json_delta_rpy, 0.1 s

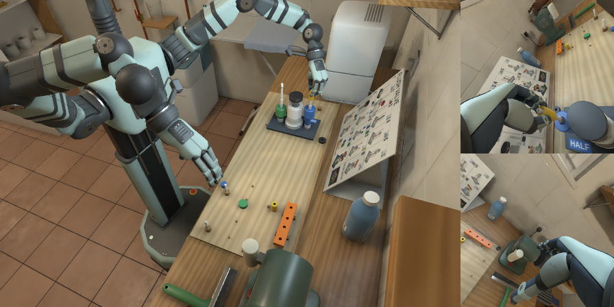R 538 -188 418, 0 0 -100, 100 0 0, 81, tips 13 -10 103, 18 89 104, 3 90 105, -11 90 102. L 527 420 200, -3 -7 -100, -78 62 -1, 11, tips 13 -24 104, 21 -48 106, 5 -47 105, -9 -36 47. Base. Camera 852 -433 883, -45 49 -75, 80 59 -9

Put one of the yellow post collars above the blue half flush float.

{"left": {"position": {"x": -0.5, "y": 0.1, "z": -6.7}, "grip": 0.00}}
